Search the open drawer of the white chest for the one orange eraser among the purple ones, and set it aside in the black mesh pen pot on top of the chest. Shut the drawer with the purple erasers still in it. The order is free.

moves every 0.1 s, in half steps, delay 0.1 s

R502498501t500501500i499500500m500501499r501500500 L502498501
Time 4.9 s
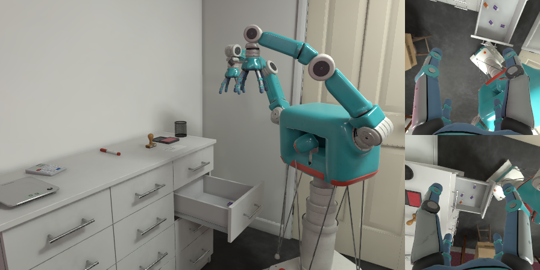C513 R541533665499600500540500409126t500427623i572500623m500572623r428500623e596506704 L550523561500600500460500592126t500573623i573500623m500427623r427500623e613500541

Rt500504501i495500501m500514493r505500501
Rt500521505i479500505m500519489r521500505
Rt500534506i479500505m500519488r521500505
Rt500535503i479500503m500514489r521500503
Rt500538496i480500501m500510492r520500501
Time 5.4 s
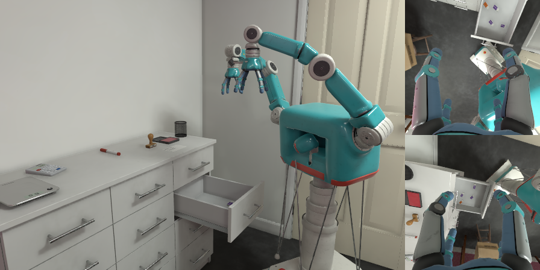C513 R541533665499600500540500409120t500459629i552500628m500593611r448500628e596506704 L550523561500600500460500592126t500573623i573500623m500427623r427500623e613500541

Rt500538488i484500500r516500500
Rt500535482i487500498r513500498
Rt500531476i491500498r509500498
Rt500525472i493500498r507500498
Rt500519476i494500497r506500497
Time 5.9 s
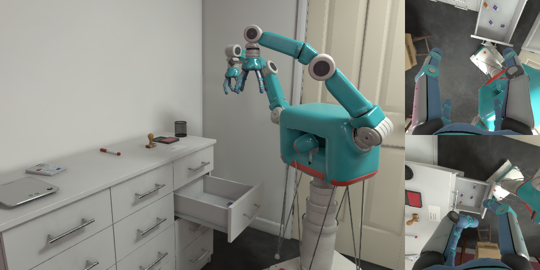C513 R541533665499600500540500409073t500513602i532500626m500599606r468500626e596506704 L550523561500600500460500592126t500573623i573500623m500427623r427500623e613500541

Ri494500497r506500497
Rt500505494
Rt500501496
hold
hold
R502494501
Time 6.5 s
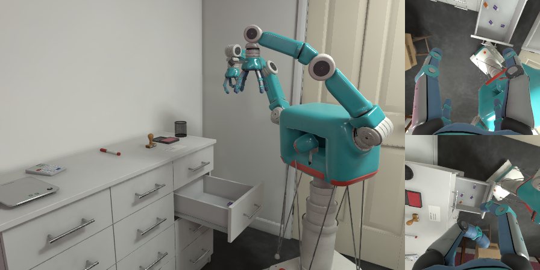C513 R541533665499600500540500409062t500524585i527500623m500599606r473500623e596506704 L550523561500600500460500592126t500573623i573500623m500427623r427500623e613500541

hold
hold
R500500500
R497512497494506498500e485516514
R493526494487512494500e473532529
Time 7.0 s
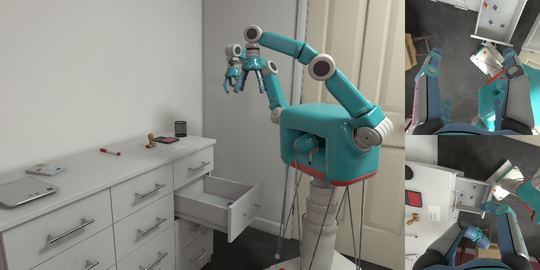C513 R541533665500600500540500408062t500524585i527500623m500599606r473500623e595507705 L550523561500600500460500592126t500573623i573500623m500427623r427500623e613500541

R488540492479516492500e473538536
R485548487474520490500
R486552483472524490500
R484556483474524490500
R484558485474522490500
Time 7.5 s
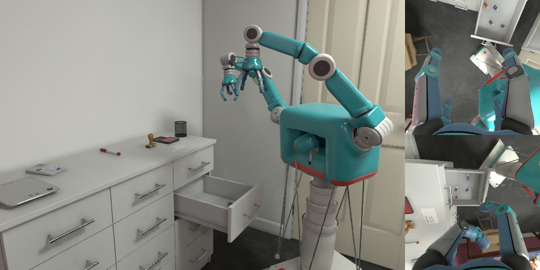C513 R537546661506597477521477405062t500524585i527500623m500599606r473500623e589518714 L550523561500600500460500592126t500573623i573500623m500427623r427500623e613500541

R484558483474522490500
R485558481474524490500
R483560478472524490500
R483560478472524490500
R483562478474524490500
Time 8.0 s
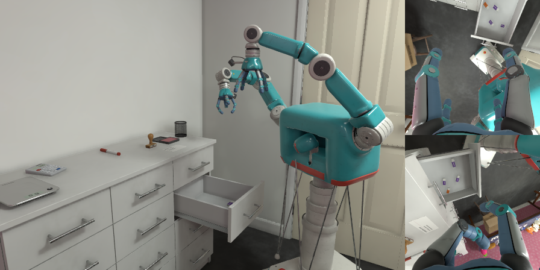C513 R532563655507587451498451413062t500524585i527500623m500599606r473500623e590522718 L550523561500600500460500592126t500573623i573500623m500427623r427500623e613500541

R485566475473524492500
R483568472473524492500
R482570468473524492500
R481574465475524493500
R483578459475524493500
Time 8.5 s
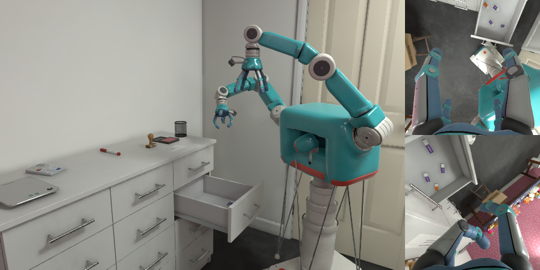C513 R527582646500571430474432431062t500524585i527500623m500599606r473500623e586527719 L550523561500600500460500592126t500573623i573500623m500427623r427500623e613500541

R483582453473524492500
R482584449474524495500
R483586445478522496500
R484582441484520497500
R485580439485518500500
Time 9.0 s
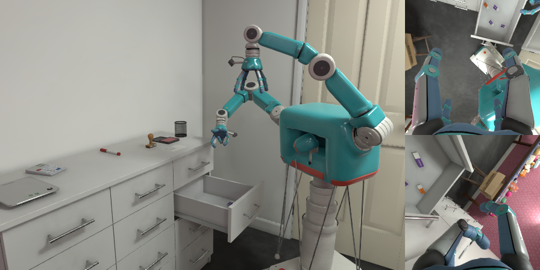C513 R521605632488554416457421456062t500524585i527500623m500599606r473500623e571544720 L550523561500600500460500592126t500573623i573500623m500427623r427500623e613500541

R485582439487518500500
R482582442492520500500
R480584446496524499500
R479584452501528498500
R475582464507532498500
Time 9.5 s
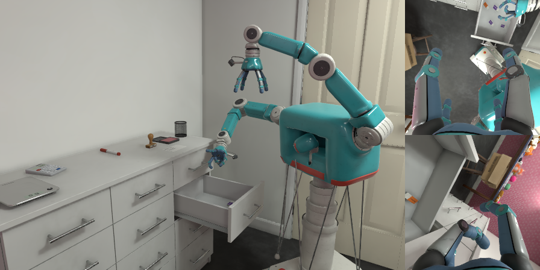C513 R516629615472547416450418472062t500524585i527500623m500599606r473500623e558571715 L550523561500600500460500592126t500573623i573500623m500427623r427500623e613500541

R472578475511536497500
R472566488513534498500
R475558499516532496500
R477548506518532497500
R476540512520532497500
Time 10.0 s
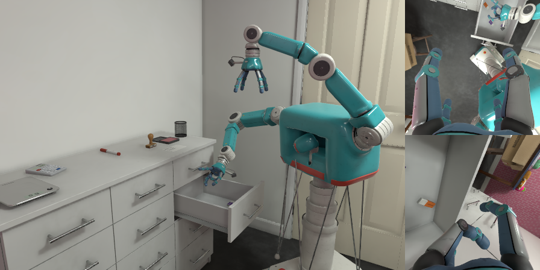C513 R507649611450557435439423480062t500524585i527500623m500599606r473500623e553586707 L550523561500600500460500592126t500573623i573500623m500427623r427500623e613500541

R476538518522532496500
R477538520523532494500
R476540518521530494500
R474546517520530495500
R472552517522530496500
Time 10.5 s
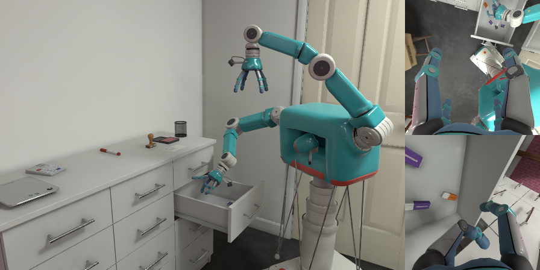C513 R500661617437569464431429485062t500524585i527500623m500599606r473500623e548594698 L550523561500600500460500592126t500573623i573500623m500427623r427500623e613500541

R470560516520530495500
R471564512518524497500
R475566507514518496500e492538450
R479558502507512498500e496530457
R484544499504506499500
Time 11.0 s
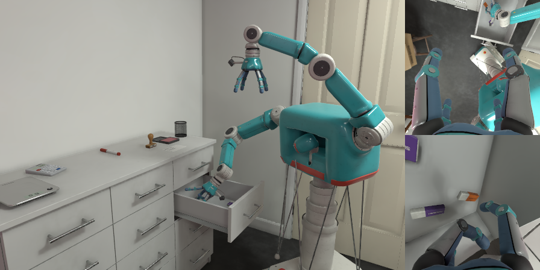C513 R492679620435575491425434491062t500524585i527500623m500599606r473500623e546604685 L550523561500600500460500592126t500573623i573500623m500427623r427500623e613500541

R494524500
R500506500500500500500
hold
hold
hold
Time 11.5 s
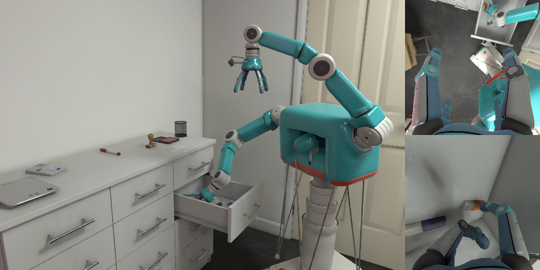C513 R490684620435576493425435491062t500524585i527500623m500599606r473500623e547606683 L550523561500600500460500592126t500573623i573500623m500427623r427500623e613500541

hold
R500498500
R501502498500504500500
R501506496
R501506496500504500500
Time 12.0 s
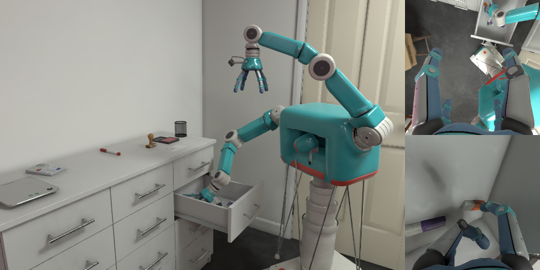C513 R490685620435576494425435492062t500524585i527500623m500599606r473500623e547607682 L550523561500600500460500592126t500573623i573500623m500427623r427500623e613500541

R499504498499504502500
R499504498499504502500
R501506498500504500500
R501506498
R500506500
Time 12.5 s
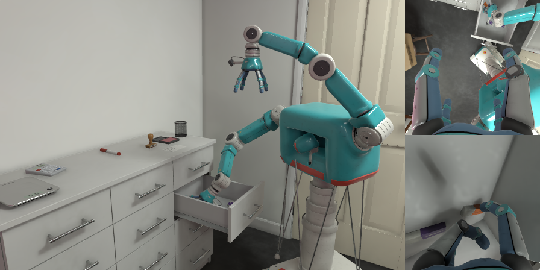C513 R490687619435575496425434495062t500524585i527500623m500599606r473500623e547609679 L550523561500600500460500592126t500573623i573500623m500427623r427500623e613500541

R501506502
R502508501
R502508501
R502508501
R502496501
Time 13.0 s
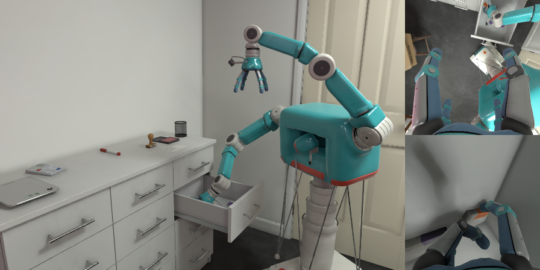C513 R490689619434575496425434495062t500524585i526500623m500599606r473500623e548611679 L550523561500600500460500592126t500573623i573500623m500427623r427500623e613499541

Ri501500500
hold
hold
hold
R500498500
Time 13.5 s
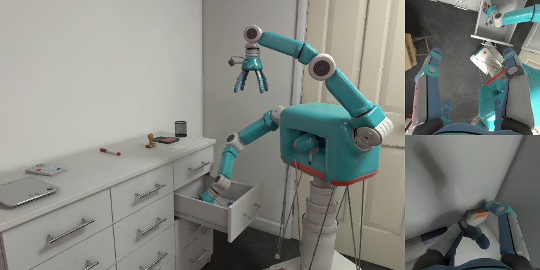C513 R490689620434575496425434495062t500524585i527500623m500599606r474500623e548610679 L550523561500600500460500592126t500573623i573500623m500427623r427500623e613500541

hold
R502496501
hold
R500496500i499500500
R500496500
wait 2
Ri491500501r509500501
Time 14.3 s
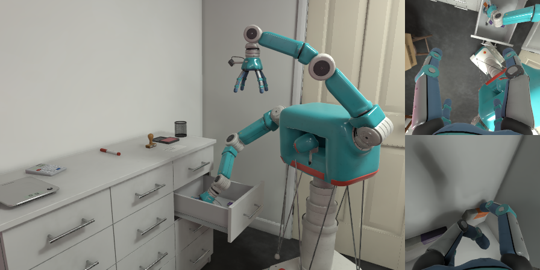C513 R490689619434575496425434495062t500524585i526500623m500599606r474500623e548610679 L550523561500600500460500592126t500573623i573500623m500427623r427500623e613500541

hold
Ri490500500r511500500
Ri492500499r508500499
hold
Ri493500498r506500498
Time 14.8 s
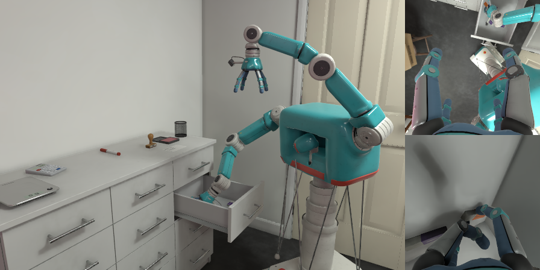C513 R490689619434575496425434495062t500524585i517500624m500599606r483500624e548610679 L550523561500600500460500592126t500573623i573500623m500427623r427500623e613500541

Ri490500497r509500496
Ri488500495r511500495
Ri486500494r513500494
Ri485500492r515500492
Ri484500491r517500491
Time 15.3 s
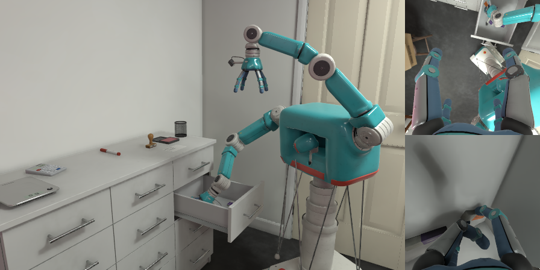C513 R490689619434575496425434495062t500524585i515500624m500599606r485500624e548610679 L550523561500600500460500592126t500573623i573500623m500427623r427500623e613500541

hold
R503496503
R513486512502498499500
R523472519505494497500
R535446510512486495500
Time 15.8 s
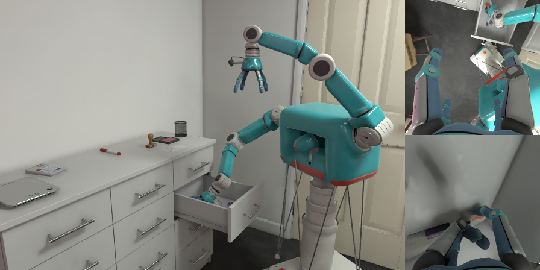C513 R493686622435576496424435492062t500524585i515500624m500599606r485500624e548608683 L550523561500600500460500592126t500573623i573500623m500427623r427500623e613500541

R542422498517480492500
R540410491519476491500e472436519
R536406492522474490500
R529406502524474488500
R521410513524474488500
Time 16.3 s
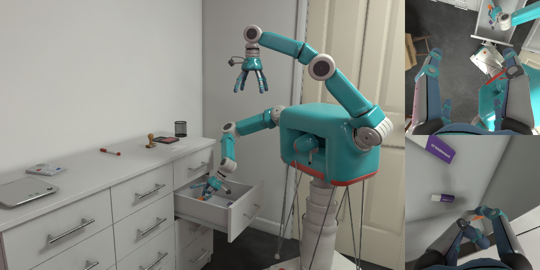C513 R503663621443582497424446464062t500524585i515500624m500599606r485500624e542591689 L550523560500600500460500592126t500573623i573500623m500427623r427500623e613500541

R517412520524474490500
R517412526522474490500
R514414529522474488500e497420524
R513414533522474488500
R513414535524474490500
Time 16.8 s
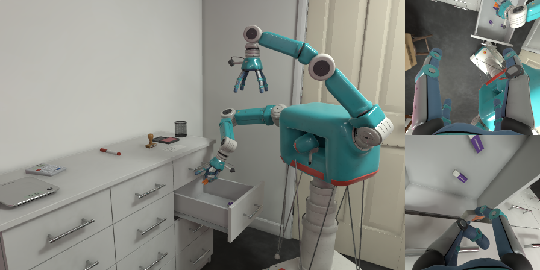C513 R508640628452588503432465435062t500524585i515500624m500599606r485500623e541571695 L550523561500600500460500592126t500573623i573500623m500427623r427500623e613499541

R510416536524474490500
R510416538522474488500
R509416540522474488500
R507418540524474490500
R505420541524474490500
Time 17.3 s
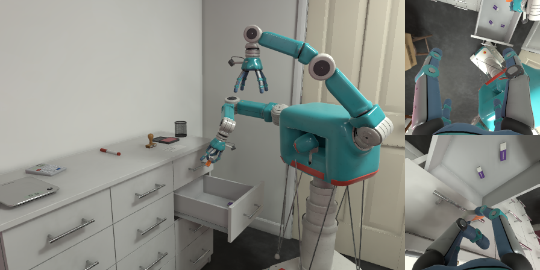C513 R510617639459591512449488415062t500524585i515500624m500599606r485500623e546555703 L550523561500600500460500592126t500573623i573500623m500427623r427500623e613499541

R500422542522474488500
R498424543522474488500
R494426542524472490500
R491430543524472490500
R487432544524474488500
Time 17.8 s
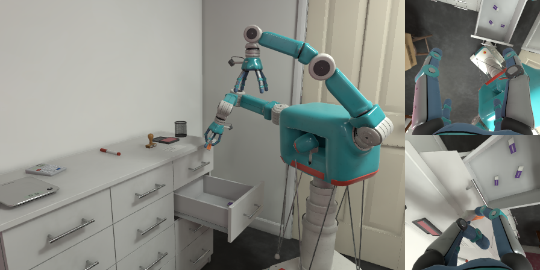C513 R510597651465591522473512405062t500524585i515500624m500599606r485500623e553545708 L550523561500600500460500592126t500573623i573500623m500427623r427500623e613499541

R483434545524474490500
R476438545522474490500
R471440548522474490500
R467444549524472490500
R461448549524472490500
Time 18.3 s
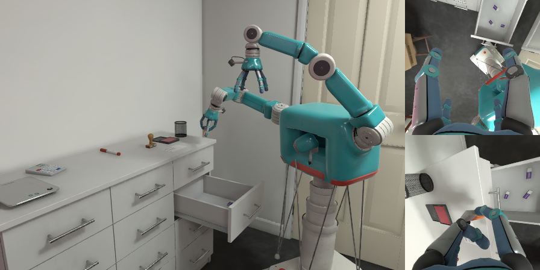C513 R503581664467589533499534406062t500524585i515500624m500599606r485500623e556541709 L550523561500600500460500592126t500573623i573500623m500427623r427500623e613499541

R454454549524474490500
R447456551524474490500
R443460552524474488500
R441462553524472490500e493492490
R439462557524472490500
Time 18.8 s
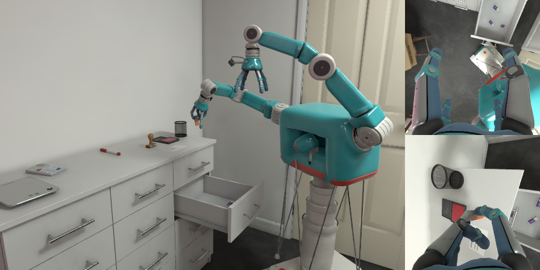C513 R488570679467584544526553419062t500524585i515500624m500599606r485500623e554540707 L550523561500600500460500592126t500573623i573500623m500427623r427500623e613499541

R441462560522474490500
R445468561519476491500
R451472561516480494500
R466480552511486497500
R482488541507492498500
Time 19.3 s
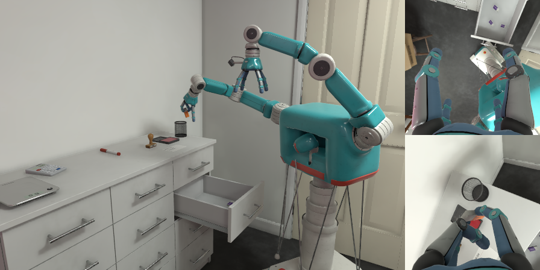C513 R474562695464579550545562435062t500524585i515500624m500599606r485500623e552540705 L550523561500600500460500592126t500573623i573500623m500427623r427500623e613500541

R493492525
hold
hold
hold
R491496516
R480496534
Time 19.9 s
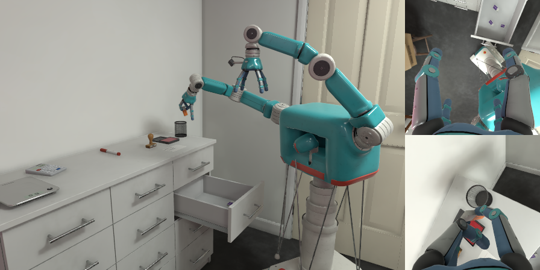C513 R472561699463578551546563437062t500524585i515500624m500599606r485500623e552540705 L550523561500600500460500592126t500573623i573500623m500427623r427500623e613500541

R472498544
R469498549
R468504551501500502500
R472516546
R482532532
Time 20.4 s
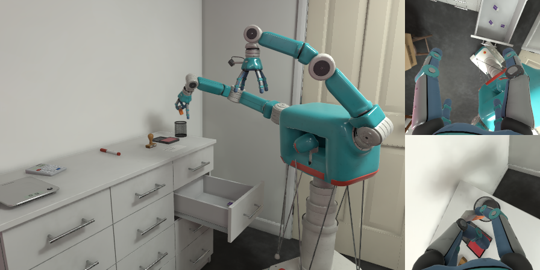C513 R464562712463578551545563437062t500524585i515500624m500599606r485500623e550541703 L550523561500600500460500592126t500573623i573500623m500427623r427500623e613500541

R491542516
R498544506
R502542501
R504538501
R502532501
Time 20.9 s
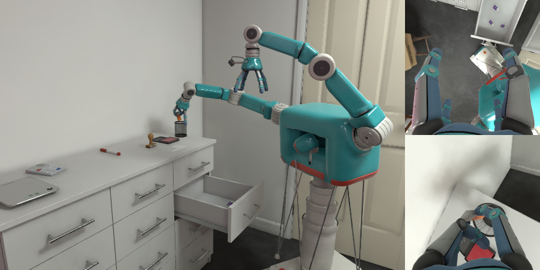C513 R462574715463577551545563437062t500524585i515500624m500599606r485500623e551545706 L550523561500600500460500592126t500573623i573500623m500427623r427500623e613500541

R502526501
R502522499
R502512501
hold
hold
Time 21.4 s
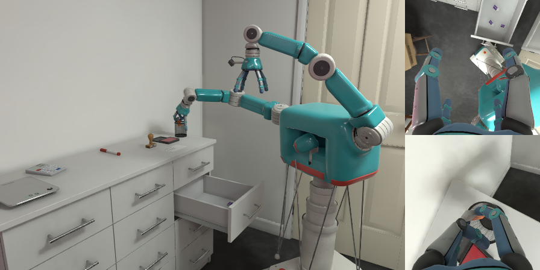C513 R462581715463577551545563437062t500524585i515500624m500599606r485500623e551546706 L550523561500600500460500592126t500573623i573500623m500427623r427500623e613500541

hold
Ri508500500r493500500
Ri509500499r491500499
Ri509500499
Ri507500500r492500500
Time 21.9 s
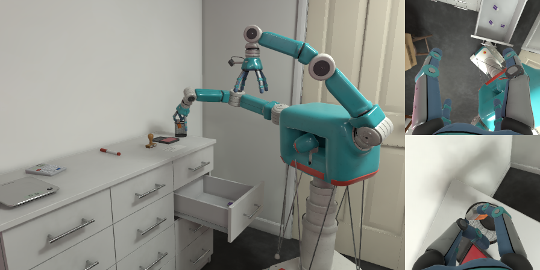C513 R462580715463577551545563437062t500524585i522500623m500599606r479500623e551546706 L550523561500600500460500592126t500573623i573500623m500427623r427500623e613500541

Ri502500500r497500500
Rr500500501
Ri498500500
hold
Ri499500500r501500500
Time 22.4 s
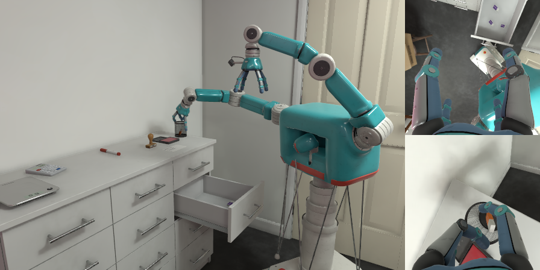C513 R462580715463577551545563437062t500524585i523500623m500599606r476500623e551546706 L550523561500600500460500592126t500573623i573500623m500427623r427500623e613500541

hold
hold
hold
R506478493t500474532i495500500m500466517r506500500e501488498
R513456485t500463538m500462517e501478496
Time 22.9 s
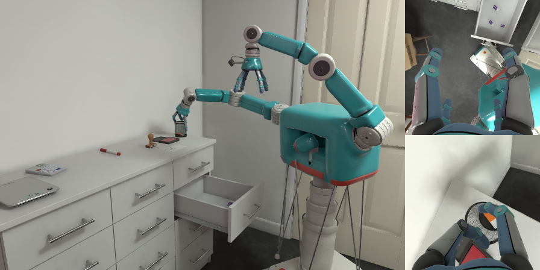C513 R462579714463577551545563437059t500520594i522500623m500592612r478500624e551545706 L550523561500600500460500592126t500573623i573500623m500427623r427500623e613499541

R525442472498502499500i495500500r506500500e506480500
R537442461498504499500i495500500m500482502r506500499
R549464446496508501500i495500500m500487501
R563494435495510503500t500498501m500487500r503500500
R565526434493510502500m500487500
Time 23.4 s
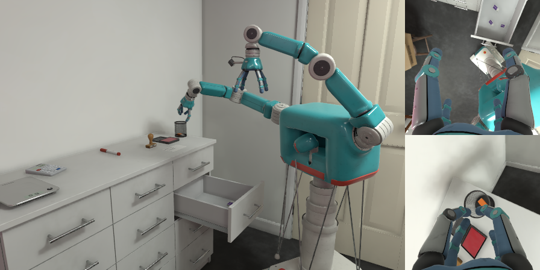C513 R473569701464578551541562433053t500487623i515500623m500554623r485500623e555541708 L550523560500600500460500592126t500573623i573500623m500427623r427500623e613499541

R564550438493512502500m500488500
R566558438493512502500m500488500
R567556436493510502500m500488500
R567552434494508500500m500488500
R567550434496508501500m500488500
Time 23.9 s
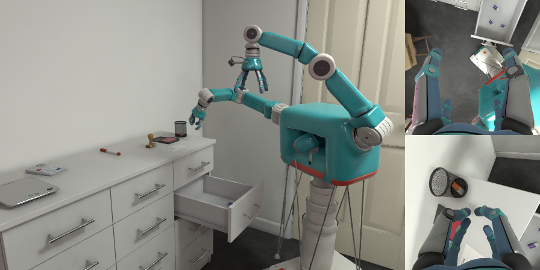C513 R491584683467581549533559426036t500487623i514500623m500536623r486500623e557543711 L550523561500600500460500592126t500573623i573500623m500427623r427500623e613499541

R570548433496508501500m500488500
R570546433496508501500m500488500e480508484
R570544433496508501500m500488500e475506478
R568544430495506503500i499500500m500490500
R570544431496506501500t500504498i493500497m500496498r506500497
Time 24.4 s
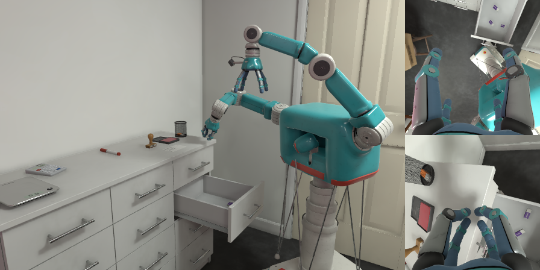C513 R510598664469582548527557422019t500487623i514500623m500519624r486500623e551546706 L550523561500600500460500592126t500573623i573500623m500427623r427500623e613500541

R572542432496506501500t500499500i499500500m500496500r500500499
R570540433496506501500t500499500i501500500m500496500r499500500e455522447
R570542431496506501500t500498501i503500501e453504432
R570542431496506501500e453496417
R570540431496506501500e456492410
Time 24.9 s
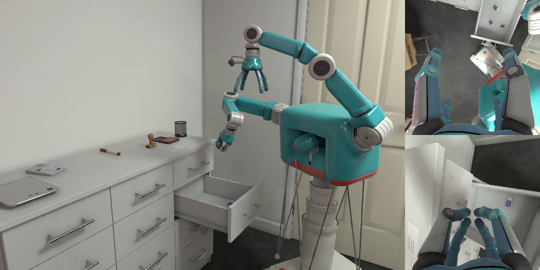C513 R529611645470583547523554419015t500486623i513500623m500514623r487500623e538549690 L550523561500600500460500592126t500573623i573500623m500427623r427500623e613500541

R572542432496506501500e459490392
R572542432496506501500e465486384
R570544431496506501500e472500377 Le502498499
R568546432498506501500e477524381
R565548434496506501500
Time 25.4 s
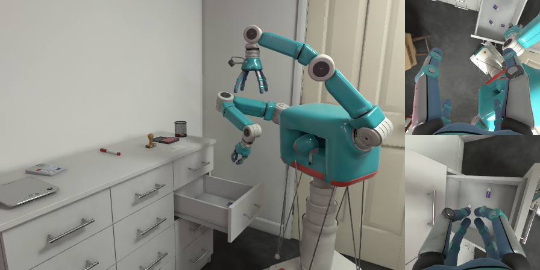C513 R548624625472584546518552416014t500486623i513500623m500514623r487500623e529549657 L550523560500600500460500592126t500573623i573500623m500427623r427500623e613500541

R565550434496506501500
R563552435496506501500
R560556436496506501500
R557562442496506501500
R549568446496504501500
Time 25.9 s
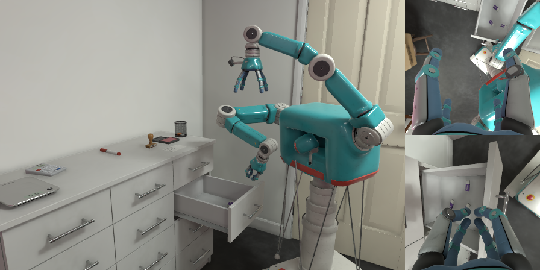C513 R565640608474585545512549414014t500486623i513500623m500514623r487500623e532566630 L550523561500600500460500592126t500573623i573500623m500427623r427500623e613500541

R536574454496504501500
R525580464498504501500
R516580473498504501500
R508576481
R500562492
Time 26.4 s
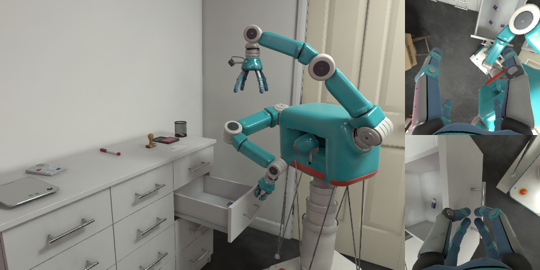C513 R571662598474586545509548413014t500486623i513500623m500514623r487500623e539584619 L550523561500600500460500592126t500573623i573500623m500427623r427500623e613500541

R496544501498500499500
R495522503
hold
hold
hold
R490496507499500502500
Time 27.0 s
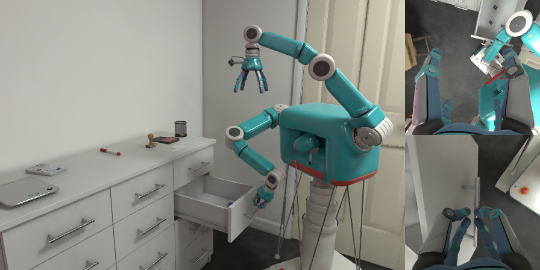C513 R570668598475586544509547412014t500486623i513500623m500514623r487500623e540588620 L550523561500600500460500592126t500573623i573500623m500427623r427500623e613500541

R477498516
R469498522501500504500
R464496525
R459496527503502505500
R450498535506502508500e484480525
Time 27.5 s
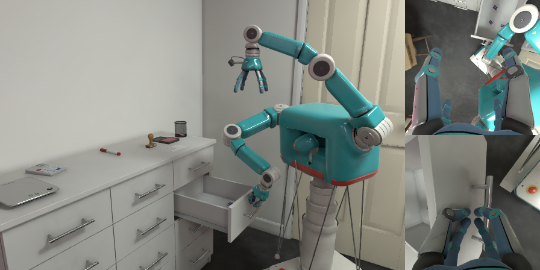C513 R563668603473585544507548412014t500486623i513500623m500514623r489500622e536585626 L550523560500600500460500592126t500573623i573500623m500427623r427500623e613500541

R445498538505500510500r497500502
R441496539505500510500
R435496543507500510500r497500501
R430496546507500512500r497500501
R425496549507500512500
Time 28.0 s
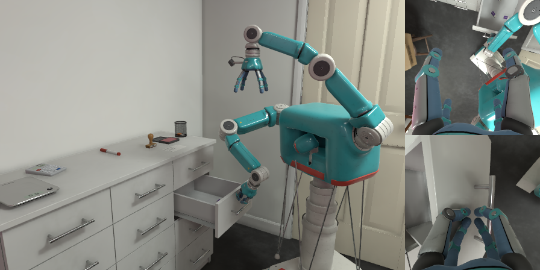C513 R546668614465580549503554416014t500486623i513500623m500514623r488500623e532579635 L550523561500600500460500592126t500573623i573500623m500427623r427500623e613500541

R422496552509500513500r497500501
R420496553510500515500r496500501
R420496553508500515500e492482527
R420494552509500513500
R423494550509500513500
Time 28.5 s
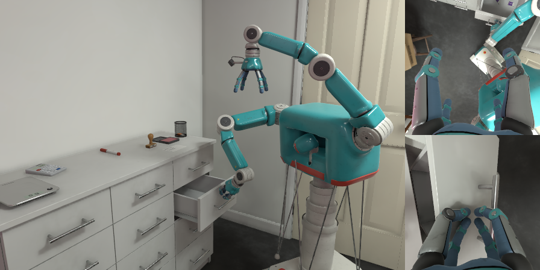C513 R524667629455570555495560420014t500486623i513500623m500514623r487500623e529575644 L550523561500600500460500592126t500573623i573500623m500427623r427500623e613500541

R430496546507500512500r497500501
R437498544507500510500
R445498538506500508500
R453498532504500507500
R462498524r501500500
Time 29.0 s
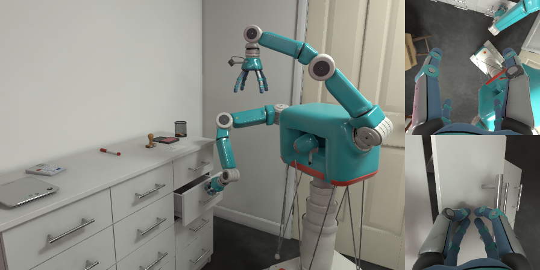C513 R506667641449562560489565425014t500486623i513500623m500514623r485500624e529574650 L550523561500600500460500592126t500573623i573500623m500427623r427500623e613500541

R469496522501500502500e500508527
R473496521501500502500e501510525
R473498519501500502500r501500500
R477498516
R481496513
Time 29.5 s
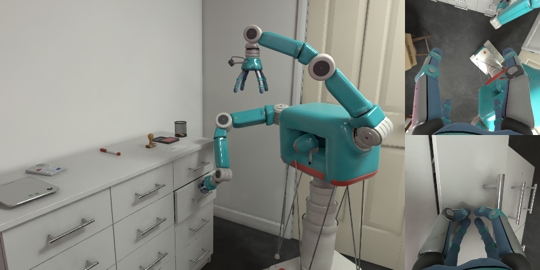C513 R497667646448559561487566426014t500486623i513500623m500514623r487500623e529575655 L550523561500600500460500592126t500573623i573500623m500427623r427500623e613500541

R484496512499500502500
R484498512
R485498510
R486496511
R486496511r496500502
